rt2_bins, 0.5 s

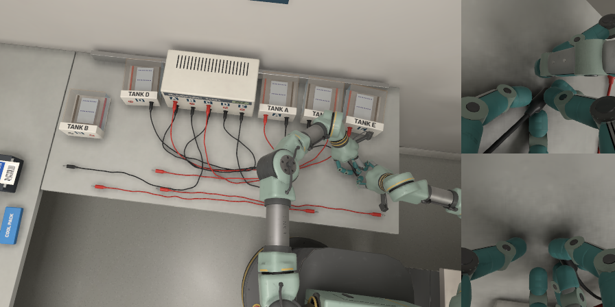R 489 -88 20, 32 8 -94, 25 95 17, 25, tips 0 -21 147, 17 10 146, -18 11 147. L 506 -46 18, -40 -57 -72, -42 -58 70, 15, tips 0 15 147, 13 -8 147, -13 -7 147. Base. Camera 196 355 1242, 25 3 -97, 12 -99 0

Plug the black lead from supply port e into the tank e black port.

0 128 128 128 128 128 128 209 128 128 128 128 128 128 128 128 128 128 128 127 128 128 128 255 128 121 125 119 133 123 137 133 123 128 128 128
